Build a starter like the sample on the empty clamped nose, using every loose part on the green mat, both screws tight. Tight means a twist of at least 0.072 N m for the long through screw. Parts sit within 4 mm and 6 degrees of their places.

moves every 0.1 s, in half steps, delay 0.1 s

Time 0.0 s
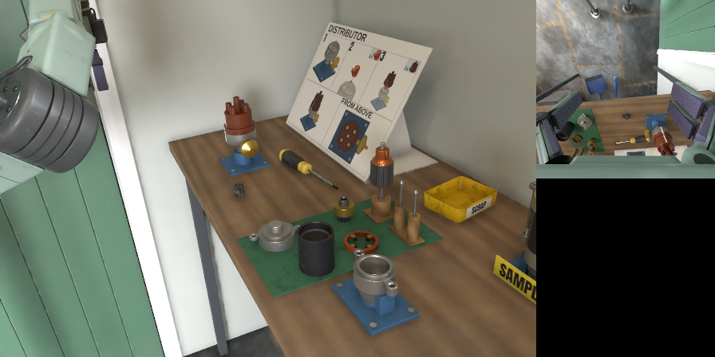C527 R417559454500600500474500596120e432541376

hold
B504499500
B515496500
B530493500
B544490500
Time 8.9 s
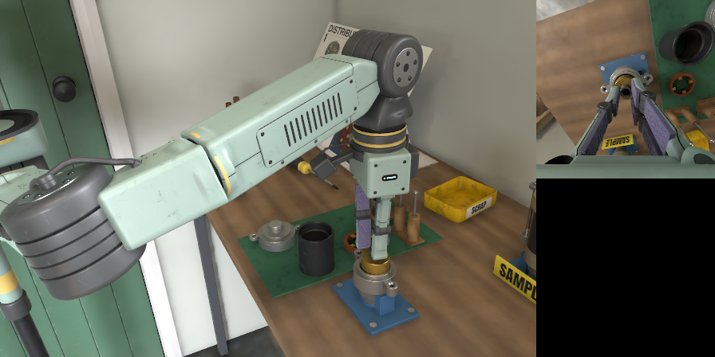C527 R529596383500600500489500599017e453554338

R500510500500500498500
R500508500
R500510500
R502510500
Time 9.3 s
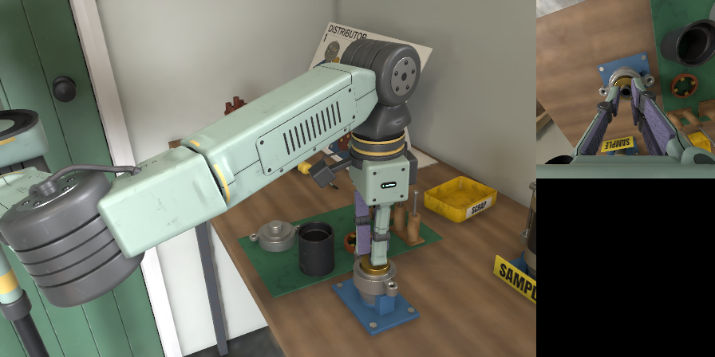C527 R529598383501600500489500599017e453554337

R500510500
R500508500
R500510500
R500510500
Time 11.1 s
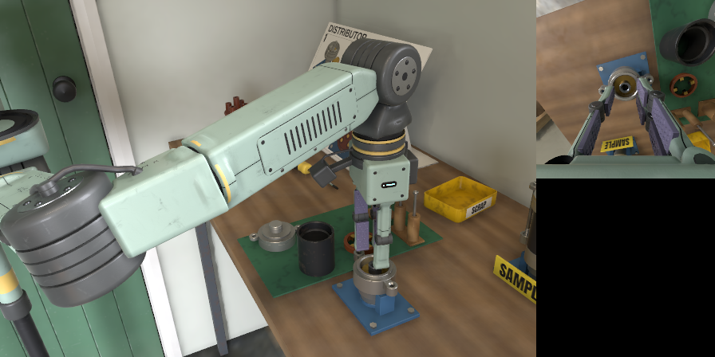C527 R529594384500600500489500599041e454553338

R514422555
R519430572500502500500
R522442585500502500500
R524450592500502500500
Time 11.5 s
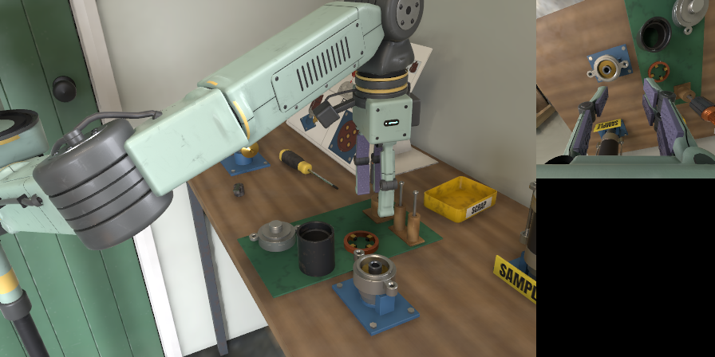C527 R532581396500600501490499600053e459546346

R525460596500504500500
R525470598
R525478598
R526484602500502498500
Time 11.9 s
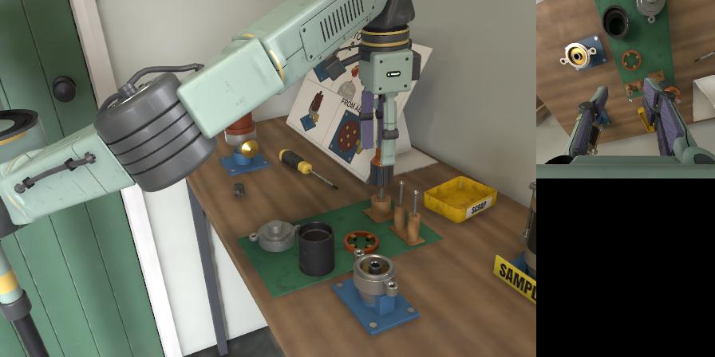C527 R537573416500600501492499600053e468541362

R527490598
R524498592500502500500
R518514568
R510526545
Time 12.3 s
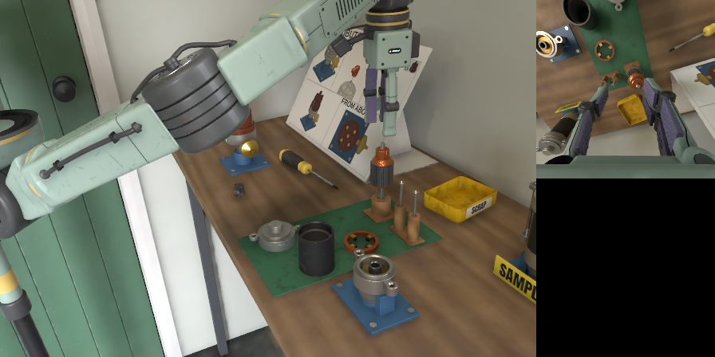C527 R543571436499600500494500600053e476540380

R506530518
R503524505500500498500
R500514500
hold
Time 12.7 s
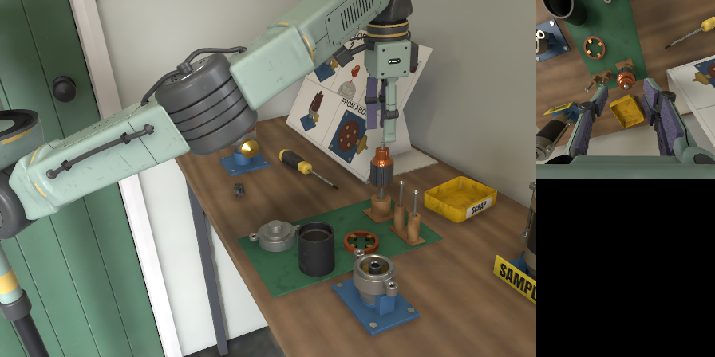C527 R544577440500600500494500600053e478542384

hold
hold
R500514500
R500532500
R500554498
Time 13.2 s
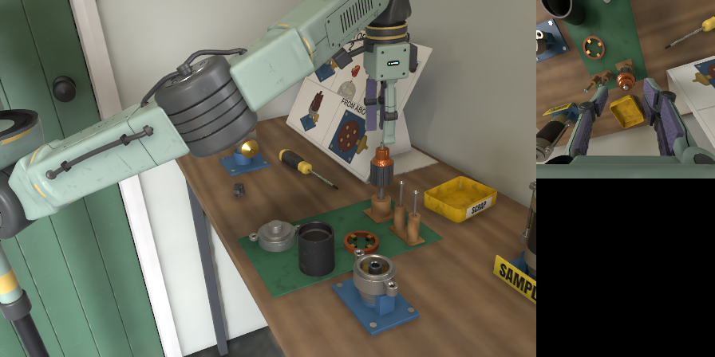C527 R543579440500600500494500600053e479544382

R500566500
R500564500
R500552500
R500534500
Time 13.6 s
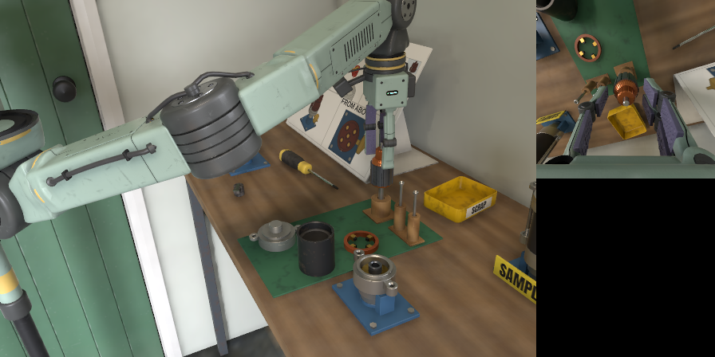C527 R544590440500600500494500600053e480549379

R500522500
hold
hold
R500500500
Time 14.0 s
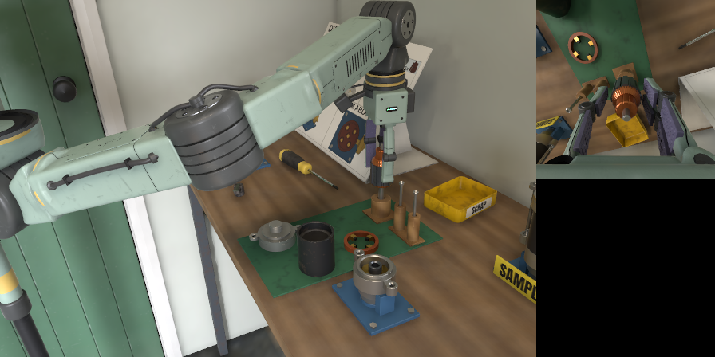C527 R544596440500600500494500600053e480551378

R500500500500500500460
R500500500500500500460
R500500500500500500460
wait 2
R500500500500500500460
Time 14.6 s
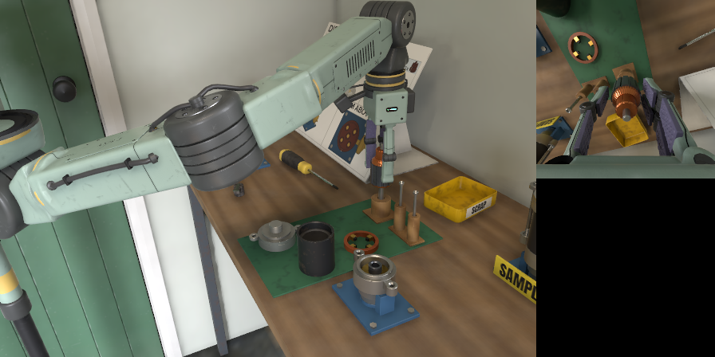C527 R544596440500600500494500600044e480551378

R500500500500500500460
R500500500500500500490
R500500500500500500490
R500500500500500500490
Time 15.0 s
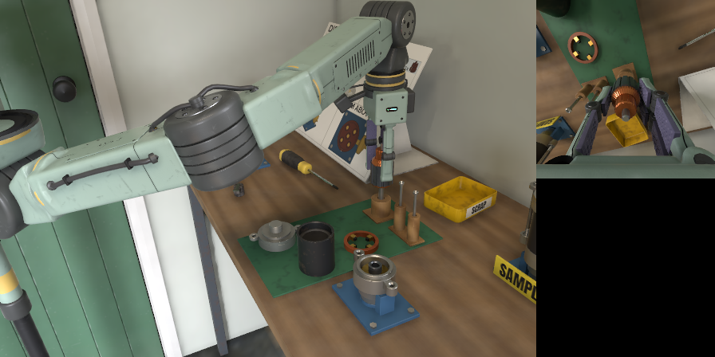C527 R544596440500600500494500600040e480551378

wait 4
R500486500
R500470500
R500450500
R498436498
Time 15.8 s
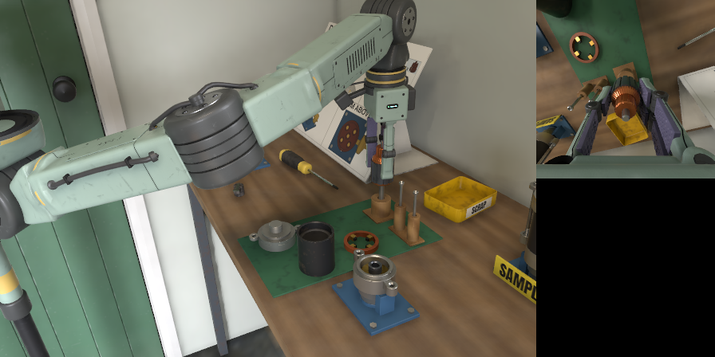C527 R544592440500600500494500600039e480549379

R494432482
R488438460
R482446432
R477454413
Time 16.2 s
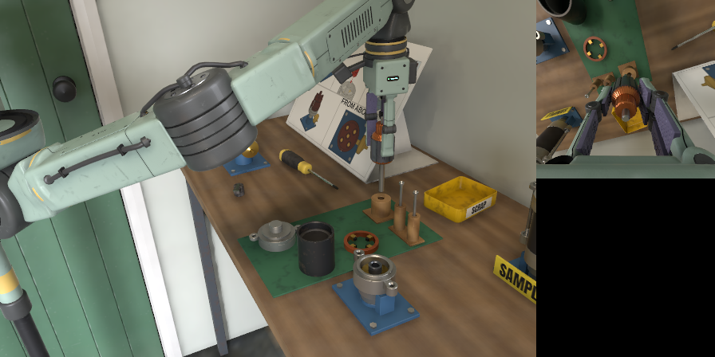C527 R542580435500600500494500600039e476543375

R475464402
R475474402e456484433
R474480400
R472482397
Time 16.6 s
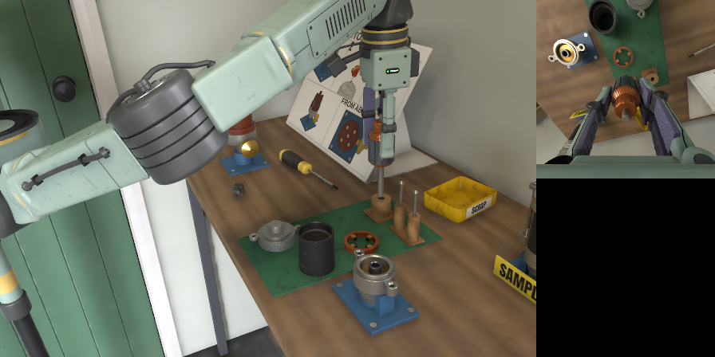C527 R537573414501600501494499600039e467540360

R472486395
R475492400
R476498406
R477504419
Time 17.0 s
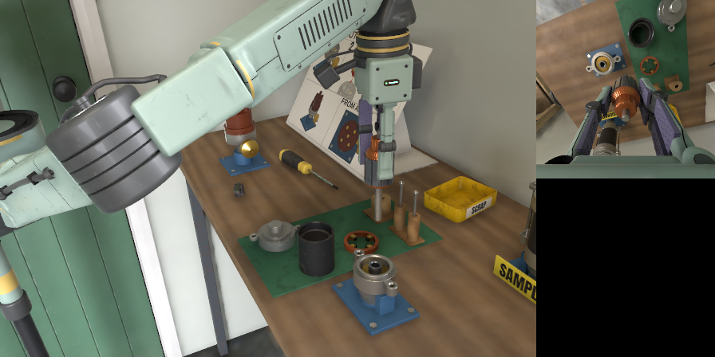C527 R532572393500600501494499600039e457541347

R486516445
R494528472
R498528491
R498522498
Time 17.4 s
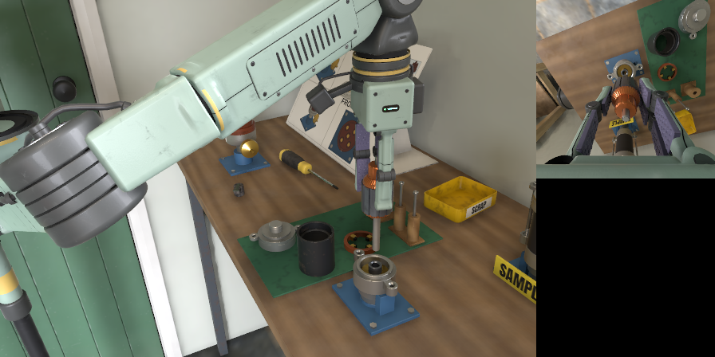C527 R529576383500600500494500600039e453544342

R500510500
hold
hold
hold
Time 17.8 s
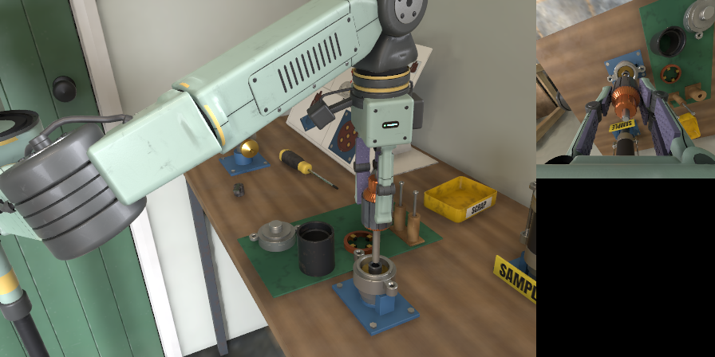C527 R529579383500600500494500600039e453545342

hold
hold
R498496500
hold
R498496500
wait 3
R498500502
R498502502498500500500
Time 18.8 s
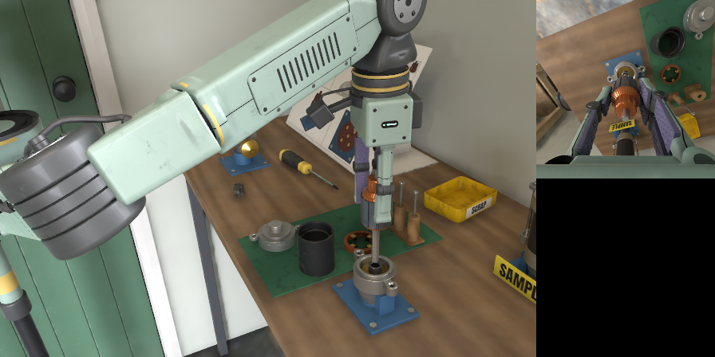C527 R529578383500600500494500600039e453545341

R500506500
R500508500
R500508500
R498504500
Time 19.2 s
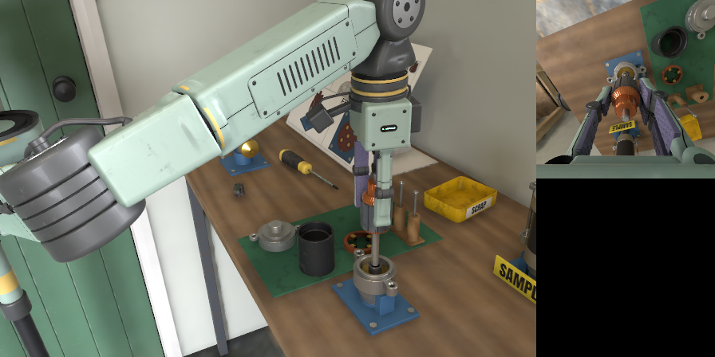C527 R529581383500600500494500600039e453546341

R498500500
R500498500
hold
hold
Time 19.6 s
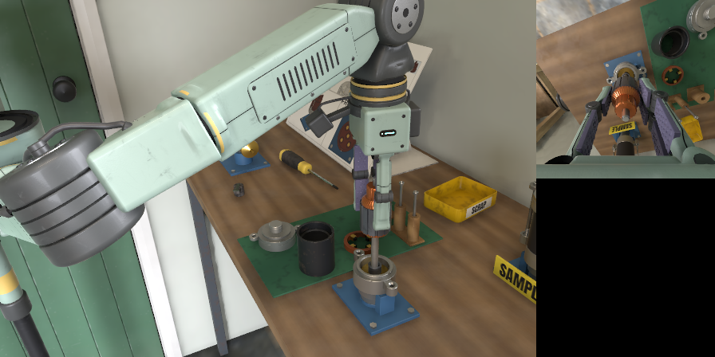C527 R529581383500600500494500600039e453546341

hold
R498506500
R498516500
R500526500
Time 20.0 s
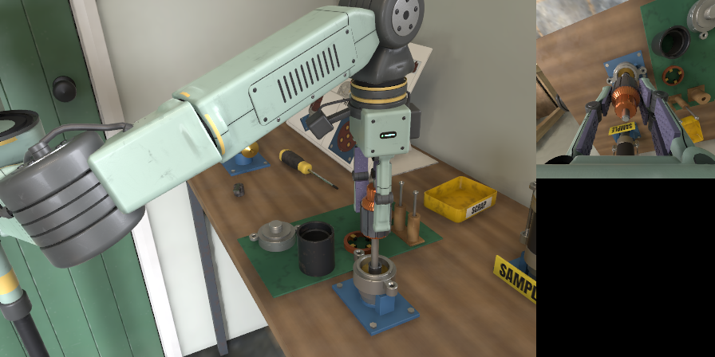C527 R529583383500600499494501600039e453547340

R500530500
R500528500
R500522500
R500518500
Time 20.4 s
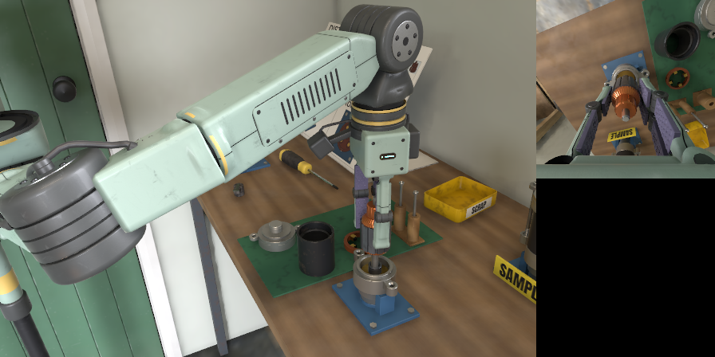C527 R529590383500600500494500600039e453550339

R498516500
R498512500
R500510500
R500510500
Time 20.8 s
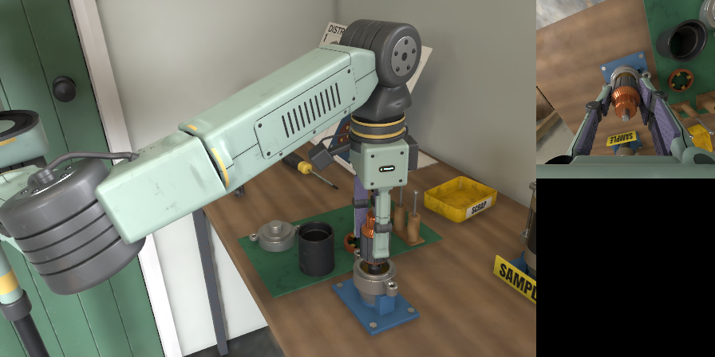C527 R529593383500600500494500600039e453552338

R500506500
hold
R498498500
hold
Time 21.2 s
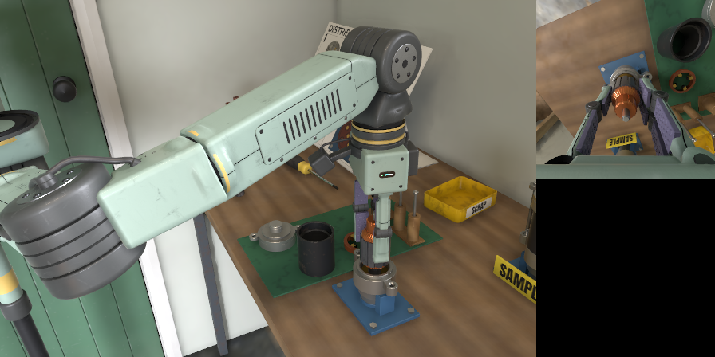C527 R529594383500600500494500600039e453553338

hold
R500500500500500500514
R500498500500500500510
hold
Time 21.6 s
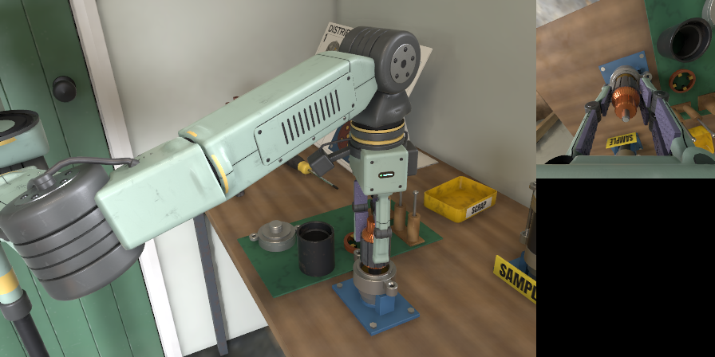C527 R529594383501600500494500600044e453553338

hold
hold
hold
hold
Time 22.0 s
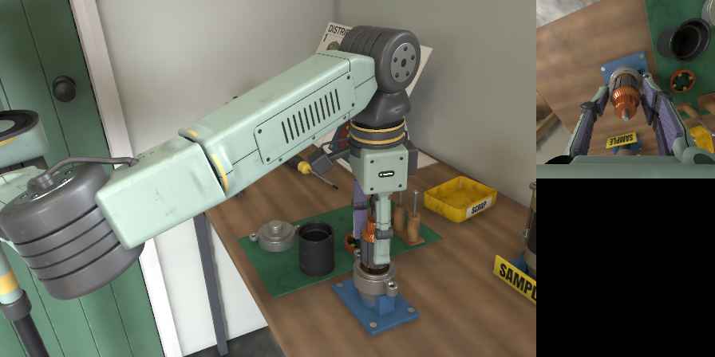C527 R529594383501600500494500600050e453553338

R500484500
R500464500
R500442500
R500428500500500500522
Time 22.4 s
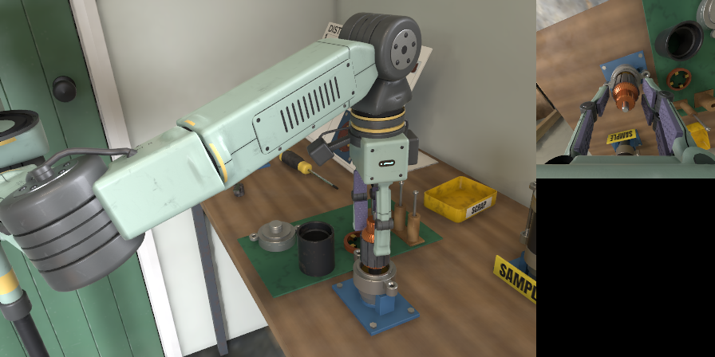C527 R529589383500600500494500600050e453551338

R500432502
R494446507
R477462528
R457478552
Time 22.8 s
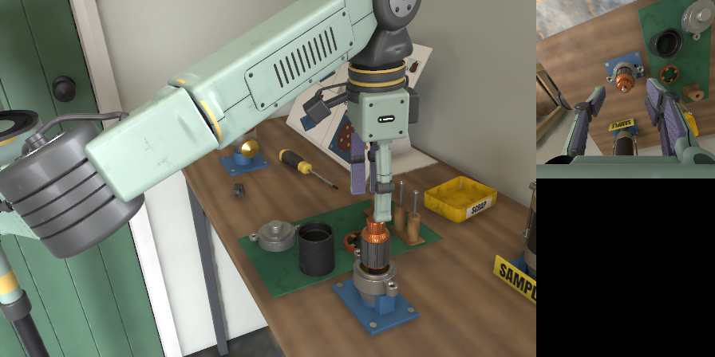C527 R527575385501600500494500600069e453544342

R441504569e488486497
R438528576
R441556571
R452576559
